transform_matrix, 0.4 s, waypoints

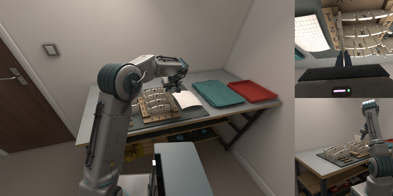R -243 -548 158, 8 -43 -90, 98 19 0, 4. Base. Head -93 39. Camera -80 65 592, -4 -77 -63, -100 5 0
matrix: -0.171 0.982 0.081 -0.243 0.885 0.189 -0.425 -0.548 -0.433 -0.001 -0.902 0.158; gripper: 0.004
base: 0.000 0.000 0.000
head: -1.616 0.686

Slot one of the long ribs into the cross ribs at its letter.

matrix: -0.156 0.985 0.080 -0.243 0.890 0.175 -0.421 -0.547 -0.428 0.006 -0.904 0.119; gripper: 0.000
